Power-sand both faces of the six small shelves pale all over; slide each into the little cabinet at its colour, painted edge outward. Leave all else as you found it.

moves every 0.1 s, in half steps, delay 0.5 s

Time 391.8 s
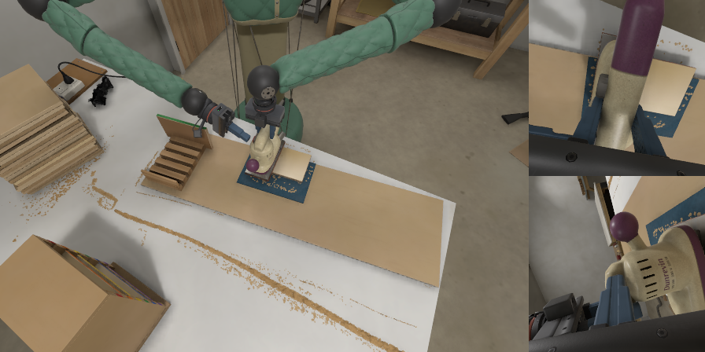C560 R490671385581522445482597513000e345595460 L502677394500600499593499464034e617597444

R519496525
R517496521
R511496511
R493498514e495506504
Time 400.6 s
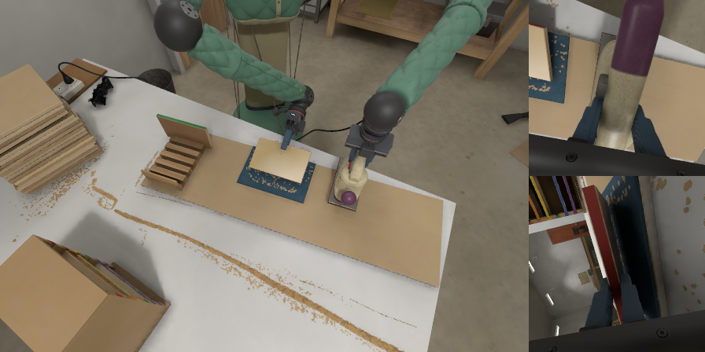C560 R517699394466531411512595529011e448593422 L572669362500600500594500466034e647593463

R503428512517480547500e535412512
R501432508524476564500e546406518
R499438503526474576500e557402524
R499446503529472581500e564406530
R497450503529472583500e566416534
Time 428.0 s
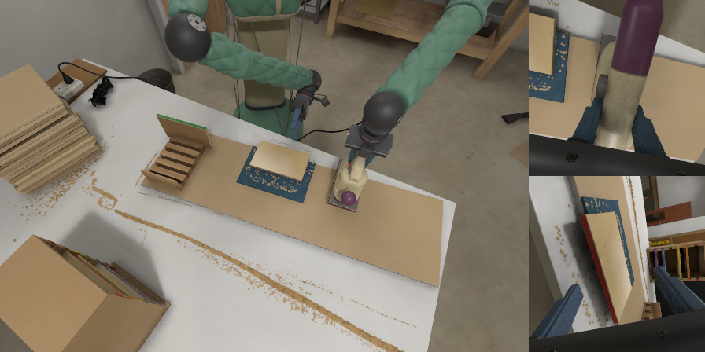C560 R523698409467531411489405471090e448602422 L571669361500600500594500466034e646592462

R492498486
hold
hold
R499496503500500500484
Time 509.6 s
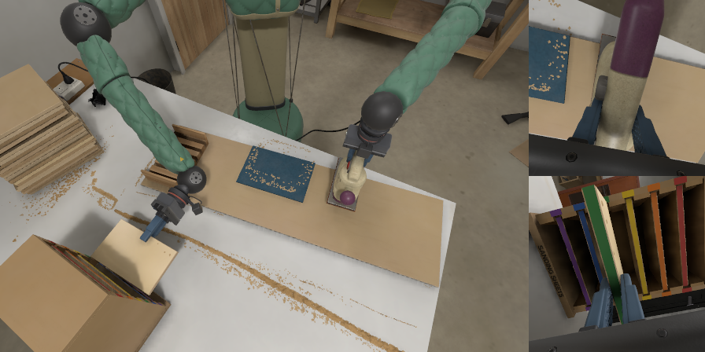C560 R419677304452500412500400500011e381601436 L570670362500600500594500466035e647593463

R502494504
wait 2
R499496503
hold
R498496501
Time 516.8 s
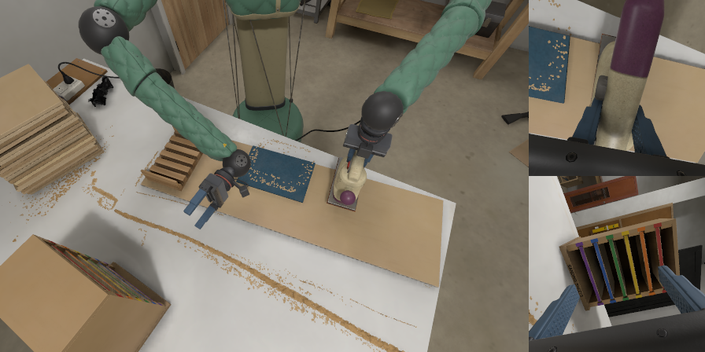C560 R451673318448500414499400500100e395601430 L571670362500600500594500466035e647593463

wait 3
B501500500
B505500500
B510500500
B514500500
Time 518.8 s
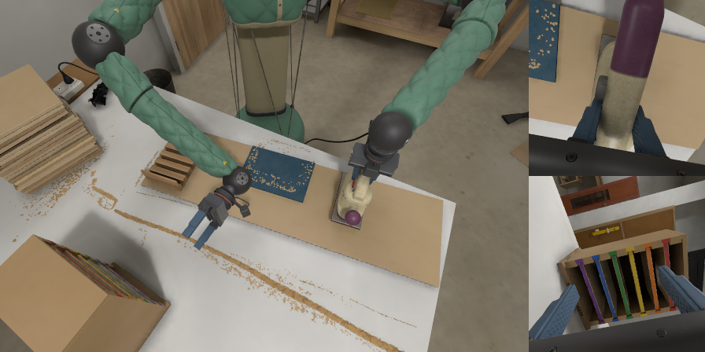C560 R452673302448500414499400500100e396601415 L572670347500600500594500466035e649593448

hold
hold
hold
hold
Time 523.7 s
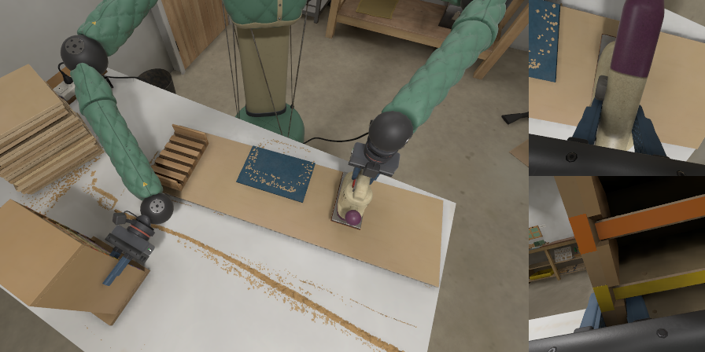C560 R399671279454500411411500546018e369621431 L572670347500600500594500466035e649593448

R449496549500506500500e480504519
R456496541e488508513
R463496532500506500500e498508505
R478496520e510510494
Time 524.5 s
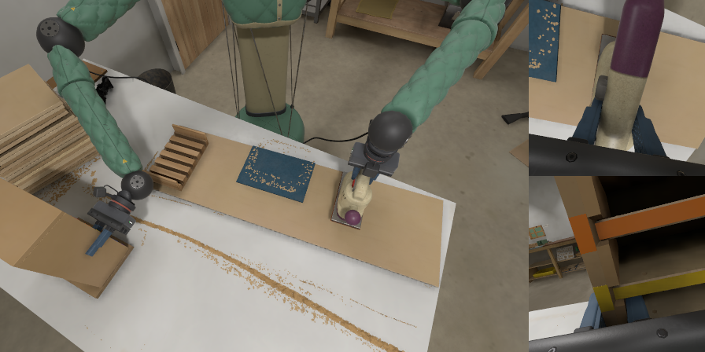C560 R382671296457500410410500543018e348616448 L572670347500600500594500466035e648593448

R510496513
R521496537
R534494562
R539492581
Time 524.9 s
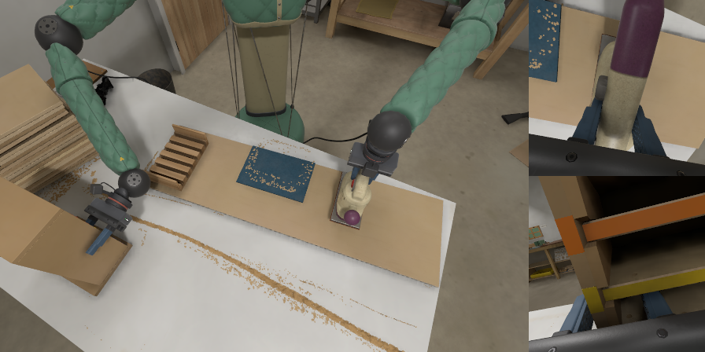C560 R380671298456500410410500544050e347616448 L571669347500600500594500466035e648593448

R539488590498500501512e484502515
R533480597498502501500e480496519
R522466603500504500532e474492528
R512448610500506500500e467484537
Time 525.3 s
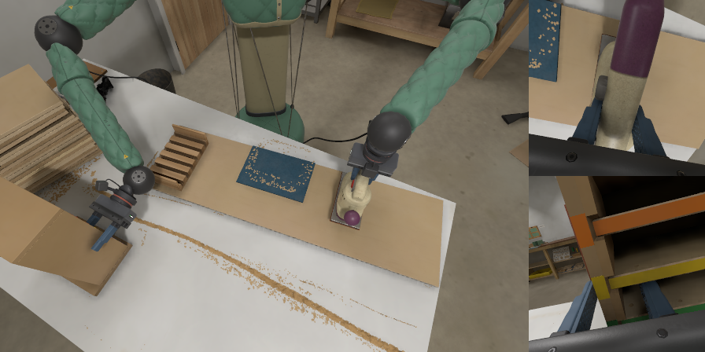C560 R385672304455501411411500545050e345617451 L571670347500600500594500466035e648593448

R506438616498508501518e465480542
R502436616498508501500e465482542
R500440608500508500509e471484540
R502452585500506500500e479490528
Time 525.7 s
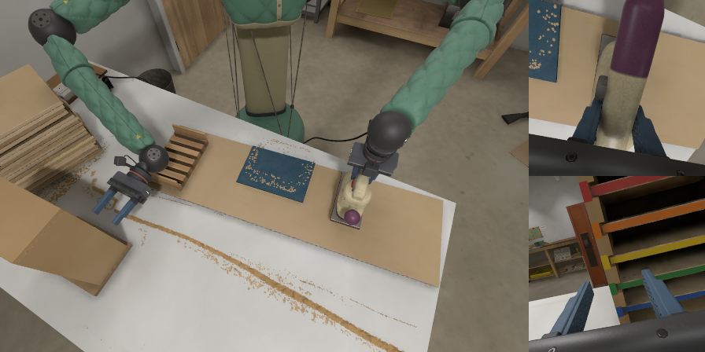C560 R391668324454500411411500546082e337614458 L571670347500600500594500466035e648593448

R501462562498504501500
R502480536
R502486514
hold
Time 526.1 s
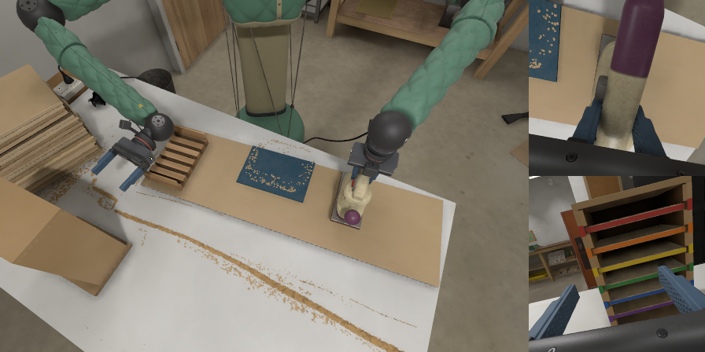C560 R392656347449501414414500551109e328609470 L571670347500600500594500466035e648593448

hold
hold
hold
hold
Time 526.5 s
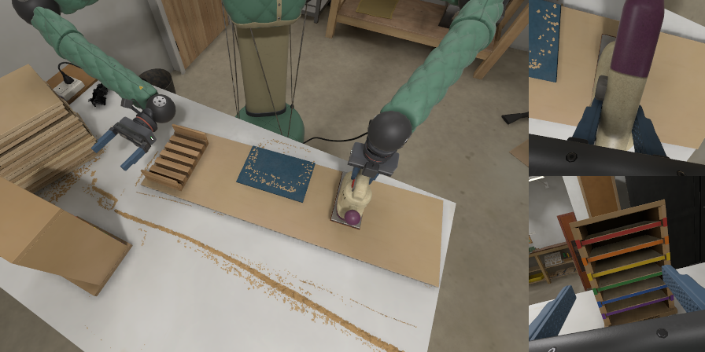C560 R392652356448500415415500552109e325608474 L571670347500600500594500466035e648593447

R503494503
R505494502
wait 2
R502496504
hold
R511496506504498498500
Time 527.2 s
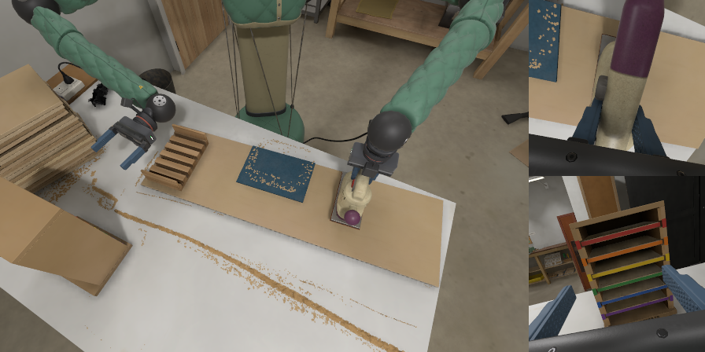C560 R392651356448500415415500552109e325608474 L571670347500600500594500466035e648593448

R528498510509496496500
R559500517519490494496
R595504526530482490500
R621506533540476486491e525490460
R632508537544474486500e532488450
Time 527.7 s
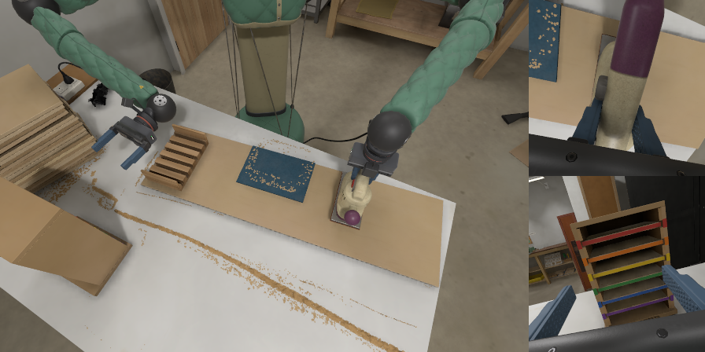C560 R393651356448501415414500552109e325607474 L571670347500600500594500466035e648593448

R637506540546474486496e536488445
R638508541545472484500e541494440
R638508541543474485496e547492434
R634510543542476485500
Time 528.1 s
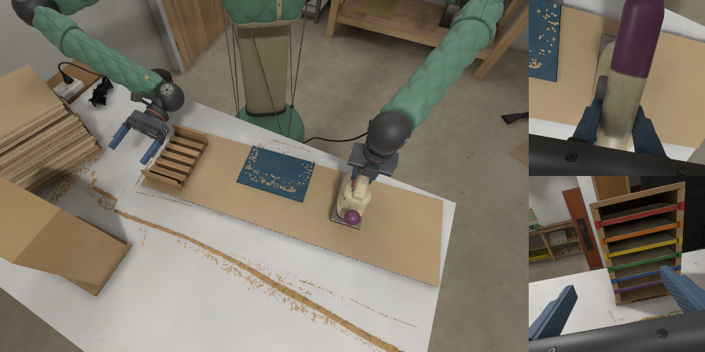C560 R411653361459522411409497541100e327606470 L571670347500600500594500466035e648593448

R634510543536480488500
R632518544529488491500
R626524540519498494500e594522408
R621528537510504498500
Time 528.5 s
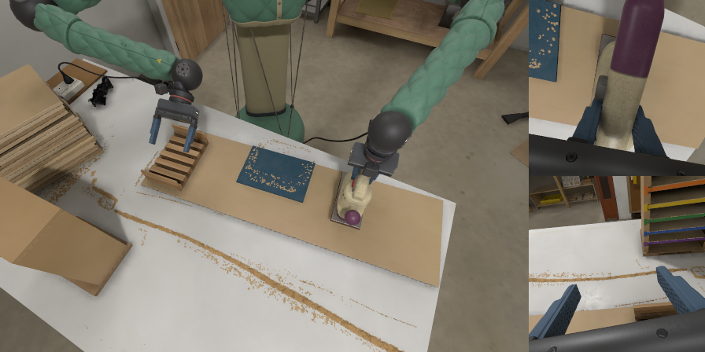C560 R439656369480553418402496522092e334604460 L571670347500600500594500466035e648593447

R621532537504508498500
R622534539504510498500
R619534538504510498500
R617532539502510499500
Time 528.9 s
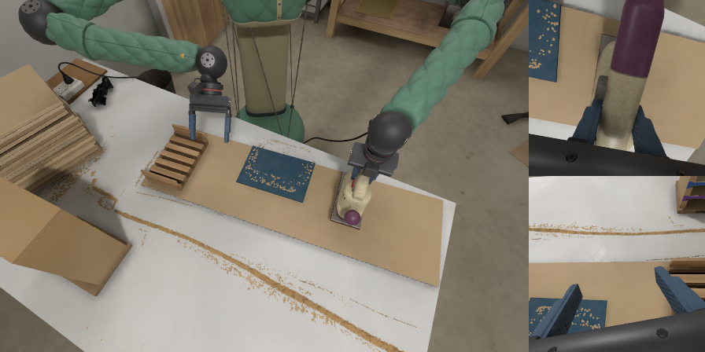C560 R467660377491571430401500513092e349606444 L572670347500600500594500466035e648593448

R610530537502510499500e627542446
R600528533502508499500
R574520524502506499500
R549512519
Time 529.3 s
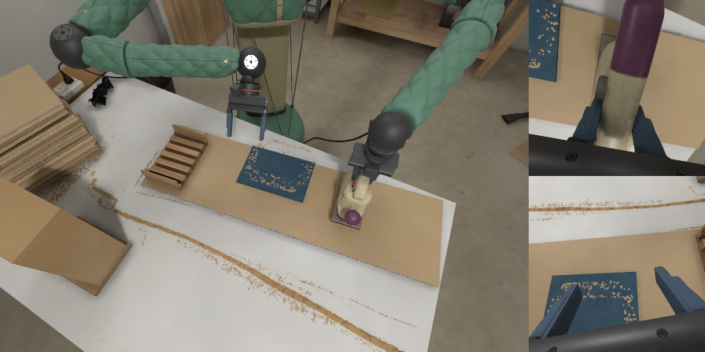C560 R493667384487573433402500519092e374615427 L572670347500600500594500466035e648593448

R523504510500502500500
hold
R499498503
hold
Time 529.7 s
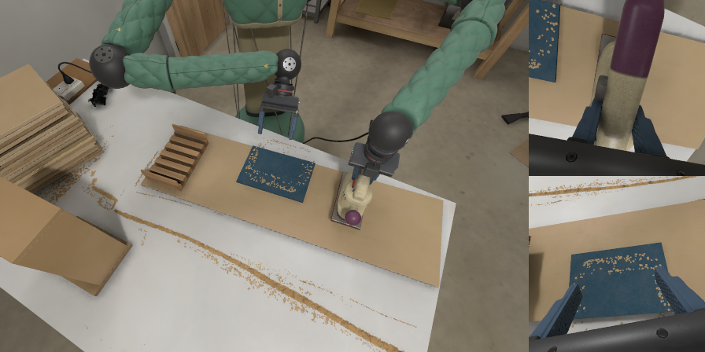C560 R514674391483574435403500525092e398622418 L572670347500600500594500466035e648593448

hold
hold
hold
R494496502
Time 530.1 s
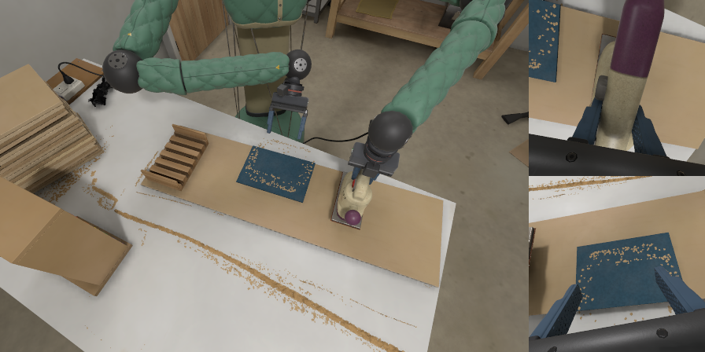C560 R517675392482574435403500526092e402624417 L572670347500600500594500466035e648593448

hold
hold
hold
hold
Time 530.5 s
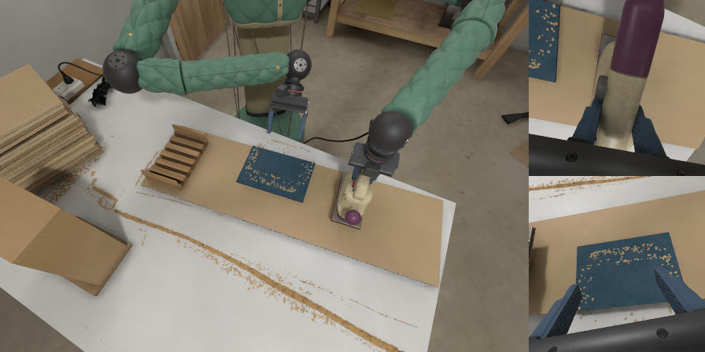C560 R517675392482574435403500526092e402624417 L572670347500600500594500466035e648593448

R498516501502502499500
R497538499502504499500
R497572497502508499500
R495600498503510497500
R496604500503510497500
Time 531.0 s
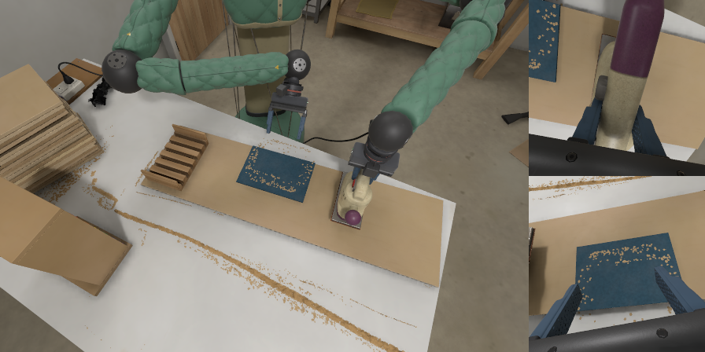C560 R517675392482574435403500526092e401624417 L572670347500600500594500466035e648593448

R496588500504506498500
R498564501502504499500
R497546503
R497534503
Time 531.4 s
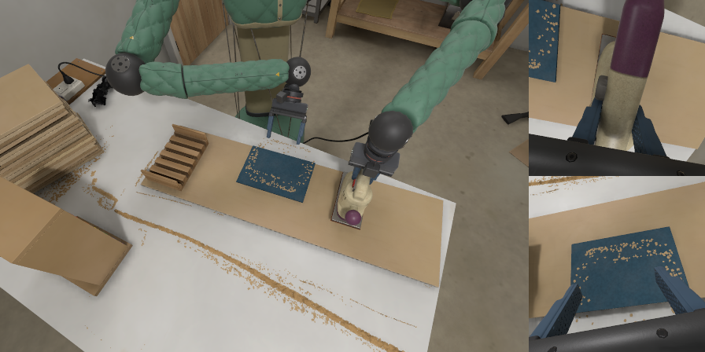C560 R517686391480575437405500530092e403632419 L572670347500600500594500466035e648593448

R497524499
R491512489
R481508475500500500497
R471508460
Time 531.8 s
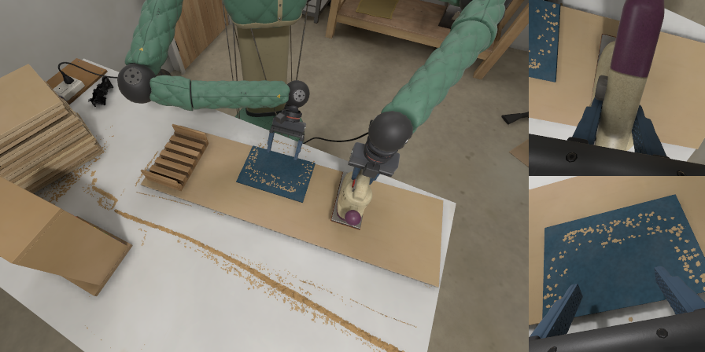C560 R516704390478577440406500535092e404640422 L572670347500600500594500466035e648593448

R464508454
R463508450e477484503
R463508450
R463508450
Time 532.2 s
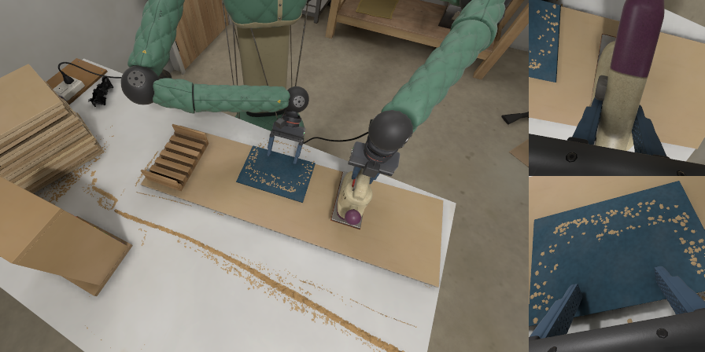C560 R516708389478577440406500535092e404641422 L572669348500600500594500466035e648593448

R464508454
R463508450
R463508452
R466508458
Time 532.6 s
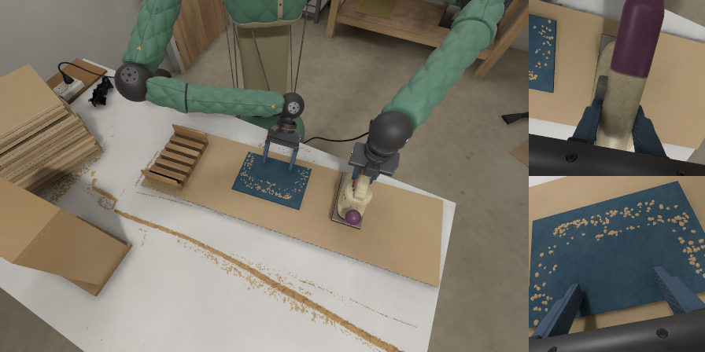C560 R510708381478577440406500534089e399637423 L572670347500600500594500466035e648593447

R471506464
R481492480
R490474496
R492446507500498500500 L495486498500494500500
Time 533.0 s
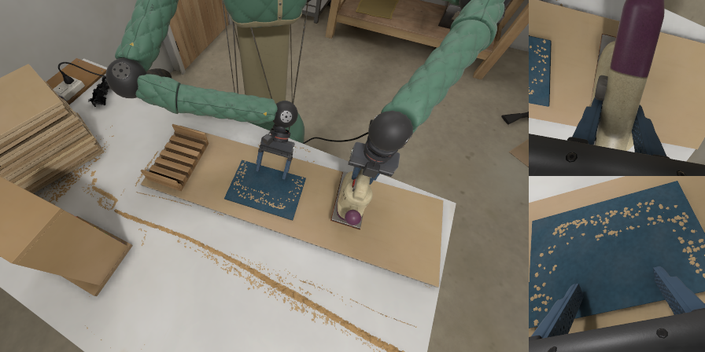C560 R504708371478577440406500534089e394635423 L572670347500600500594500466035e648593447

R492422516499496498500 L492486490500484500500
R479404522499492498500 L485486478499472498500
R464392523500488500500e452442504 L478490466499460498500
R452386520500486500500e440434511 L474492457498454501500
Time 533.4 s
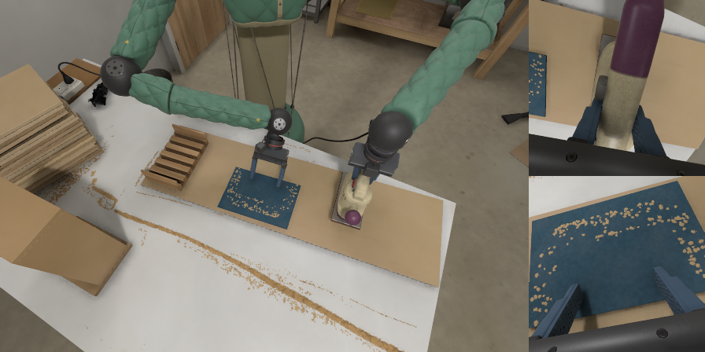C560 R500707366478577440406500535089e392633424 L572670347500600500594500466035e648593447

R447384519500486500500 L474494452498450501500
R451396518500486500500 L474492452500450500500
R464418517500488500500 L473492455500452500500
R475444512500492500500 L475494454500452500500
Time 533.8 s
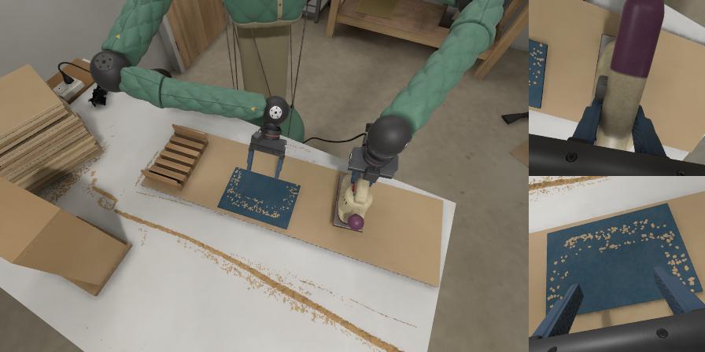C560 R497691369481577439405501531089e383623424 L570670343500600500598500481035e643593444

R488466507 L478494457500454500500
R495484504 L481496463500458500500
L484498470497466499500
L488504481497476499500
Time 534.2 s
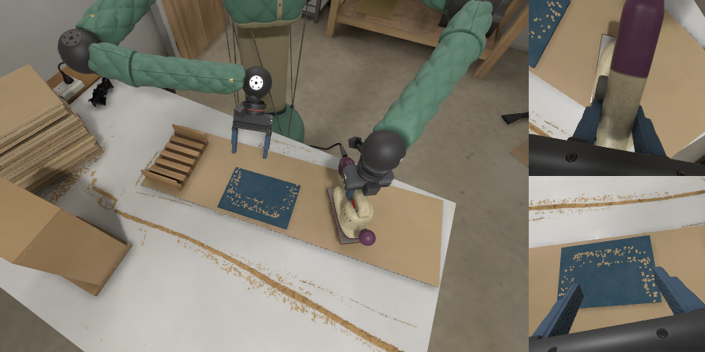C560 R487669372488577437402501520089e369611429 L565671333500600500598500519035e633595437

L493508492498486501500
L498512501500494500500
L499514503
L498514505
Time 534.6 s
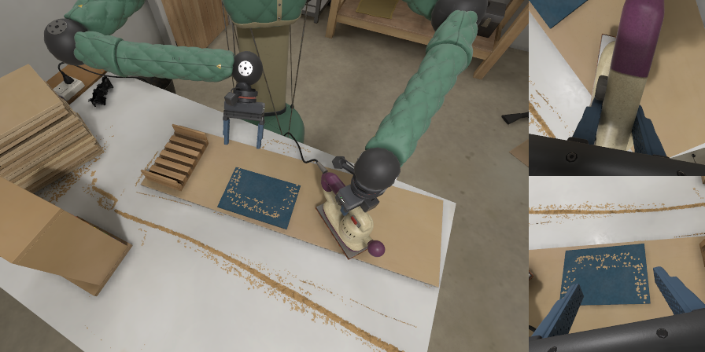C560 R484663373489577437402501518089e367609430 L560673323500600501587500550035e624597432

L498512505
L500502504
L501494502
hold
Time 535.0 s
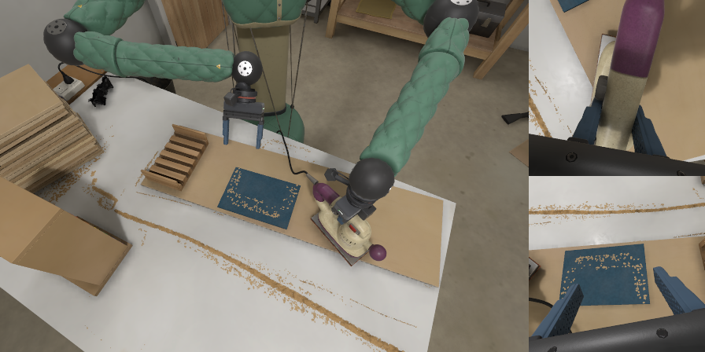C560 R484663373489577437402501518089e367608430 L559678321500600500581500558035e621600431

L502500504500498500540
L502500504500498500540
L502500504500498500540
L501500502500500500540
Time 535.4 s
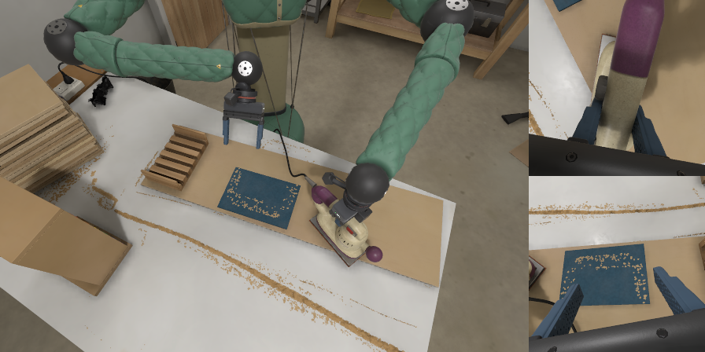C560 R484663373489577437402501518089e367608430 L558682321500600500582500558035e621601431

L501500502500500500520
hold
hold
hold
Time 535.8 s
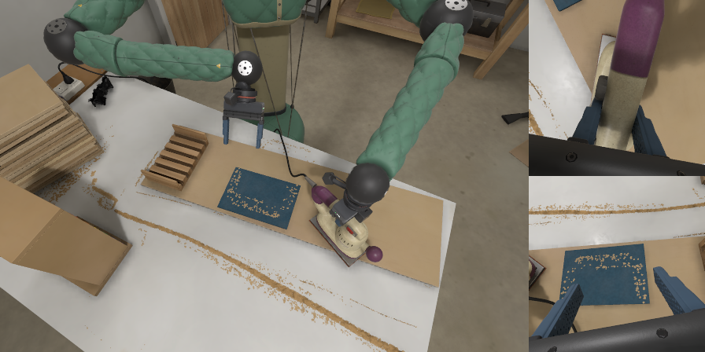C560 R484663374489577437402501518089e367609430 L558682321500600500581500558036e621602431

L502494504
L502478504
L501456502500500500503
L501430502
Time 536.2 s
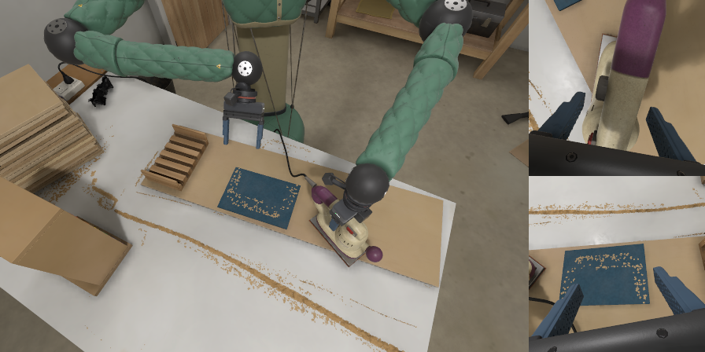C560 R484663373489577437402501518089e367609430 L558682321500600500581500558078e621602431

L499410503
L500402504e485458491
L499402503
L501410502
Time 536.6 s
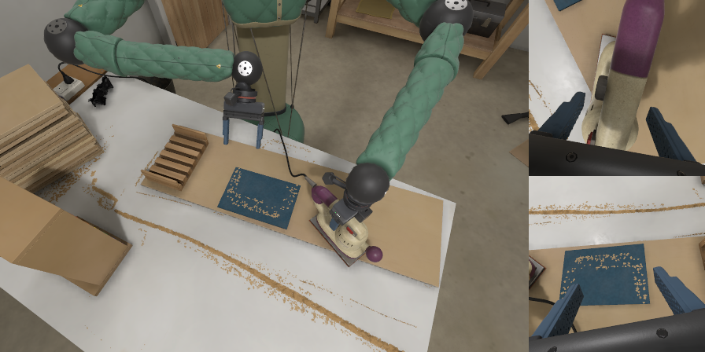C560 R484663373489577437402501518089e367609430 L558681321500600500581500558078e621601431

L501422502
L502442504
L502464504
L502480504
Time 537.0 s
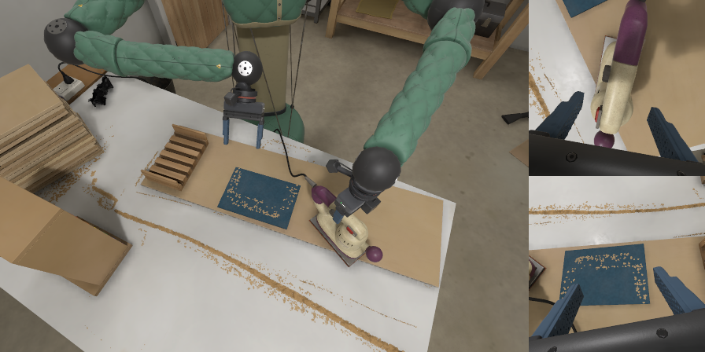C560 R484663373489577437402501518089e367609430 L558662321500600500581500558081e623590431

hold
hold
L501496502
hold
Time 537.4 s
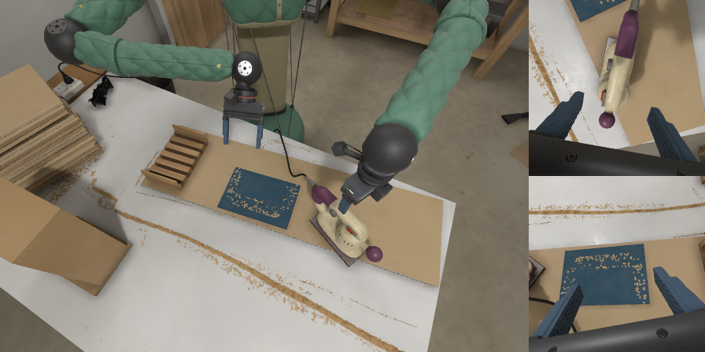C560 R484663373489577437402501518089e367609430 L558648321500600500581500558081e623584432

hold
R503496503
hold
hold
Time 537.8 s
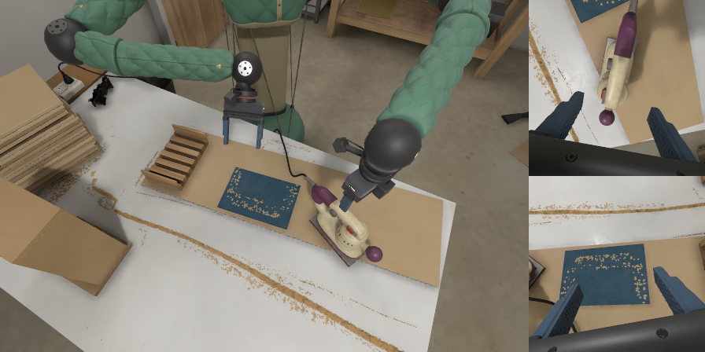C560 R484663373489577437402501518089e367609430 L558646321500600500581500558081e623584432

hold
hold
hold
hold
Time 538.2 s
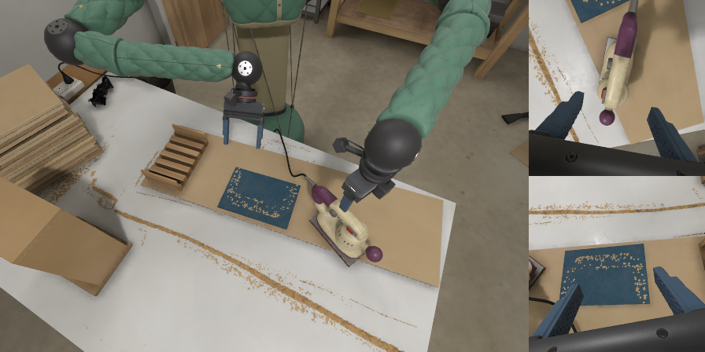C560 R484663373489577437402501518089e367609430 L558646321500600500581500558081e623584432

hold
hold
hold
hold
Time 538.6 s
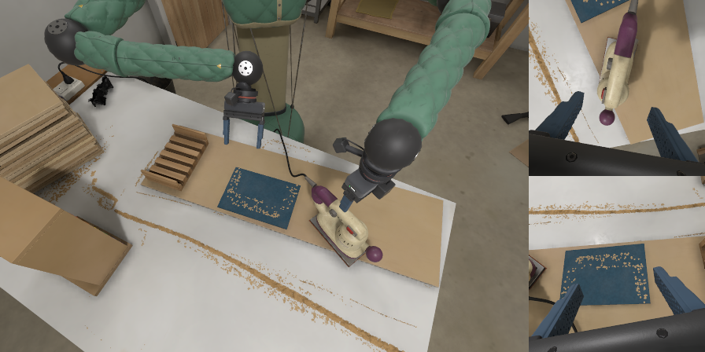C560 R485663373489577437402501518089e367609430 L558646321500600500581500558081e623584432

hold
hold
hold
